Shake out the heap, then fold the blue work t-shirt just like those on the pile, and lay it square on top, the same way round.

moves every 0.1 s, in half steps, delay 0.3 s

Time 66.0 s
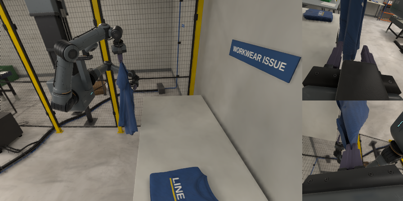C530 R436572529490595529413506451003e381534457 L441660590488515402401499512048e369613658

R500500500500466498500 L501506488500506500500
R498500500500464498500 L503504488498506500500
R498500500498464496500 L503504488498506502500
R500498500498466496500 L501502488498506500500
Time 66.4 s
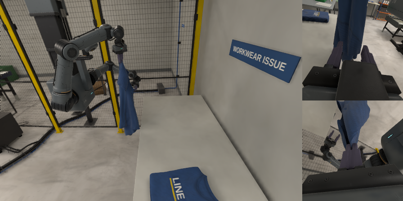C530 R436572529485596524429507429003e380534460 L441660587482515403402499518048e374613657

R500500500498466496500 L501502488500508500500
R500500500498464496500 L503504486500508500500
R500498498498464496500e502500502 L503504486498506500500
R500498498500466496500 L501504488498506500500
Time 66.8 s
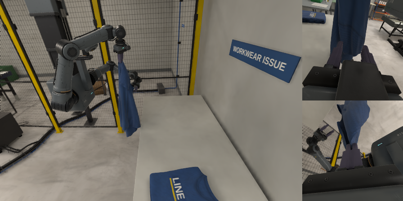C530 R435572529482597518452507413003e379534464 L441661584477513404403499523048e378613655

R500500498500466498500 L501504488498506500500
R500500500498464498500 L503502488498506500500
R500500500498464496500 L503502488500508500500
R500500500498466496500e502502506 L503504486500508500497
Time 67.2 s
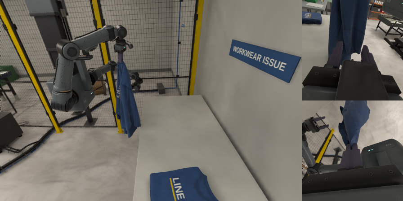C530 R435572529481597511477507403003e379535465 L442662581472512405404499528048e383613654

R502498500498466496500 L503504486498506500500
R502500500498464496500e508504503 L501502486498506500497
R500500500498464496500 L501502488500506502497
R502500500500464498500 L503504488500506502500
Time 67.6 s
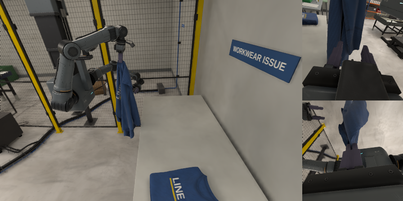C530 R436572529482598504505505400003e380535467 L443663578467511406406500533048e387613652

R502498500500464498500 L503504488498508500500
R502500500498466496500e508504505 L501504488498508500500
R502500500498466496500 L501504488498506500500
R502500498498464498500 L501504488498506500500
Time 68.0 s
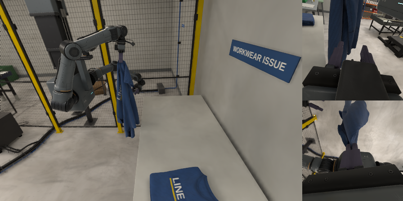C530 R436572529484599498532504405003e381536468 L443663575462510408408499538045e392612650

R502498500498464496500e508506505 L503502488500506500500
R502498500498468496500 L503502488500506500500
R500500500500480498500
R500500500500494500500 L500502498500502500500
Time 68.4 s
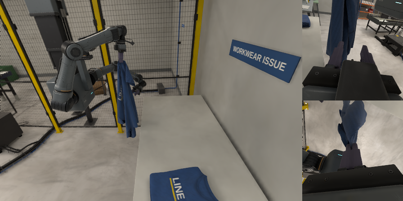C530 R436572529488599492557500418003e383537469 L444664572457509410410499543045e396612647

hold
hold
hold
hold
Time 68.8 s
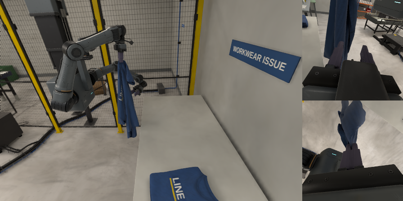C530 R436572529490599491564500423003e383537470 L444665571455509411411499545045e398612646

hold
hold
hold
hold
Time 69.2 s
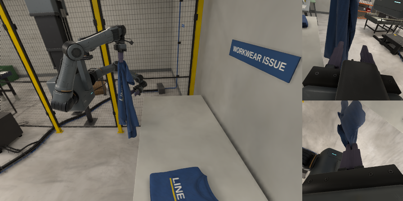C530 R436572529490599491564500423003e383537470 L444665571455509411411499545045e398612646

hold
hold
hold
hold
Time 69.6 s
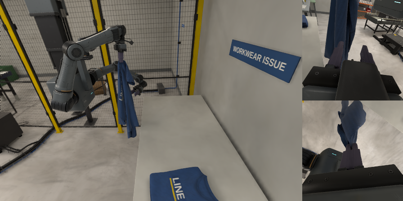C530 R436572529490599491564500423003e383537470 L444665571455509411411499545045e398612646

hold
hold
hold
hold
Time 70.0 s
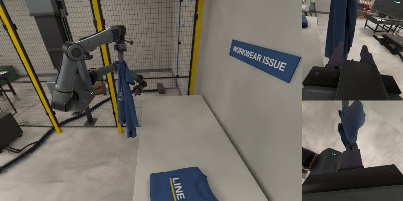C530 R436572529490599491564500423003e383537470 L444665571455509411411499545045e398612646

hold
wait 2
L488500473500500500497
L474502448500500500496
L469506438
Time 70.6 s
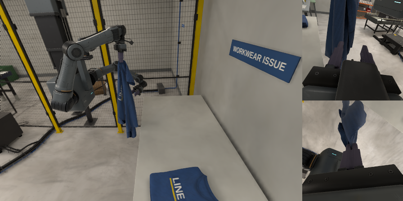C530 R436572529490599491564500423003e383537470 L444665571455509411411499545045e398612646

L471506440500500500497
L471504442
L472502446
L483502467
